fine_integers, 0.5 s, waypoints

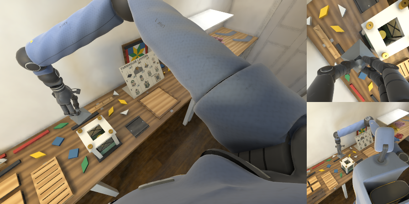R 735 210 266, -1 0 -100, -97 25 1, 14, tips 0 -17 176, 15 20 177, -15 18 178. Base. Camera 130 -32 893, 58 -26 -77, -40 -91 0
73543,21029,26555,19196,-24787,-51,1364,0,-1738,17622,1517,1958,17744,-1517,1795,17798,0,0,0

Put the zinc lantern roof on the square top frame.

62423,15483,28920,17184,-25952,-210,1,0,-641,17200,1517,1201,17480,-1517,903,17472,0,2,5
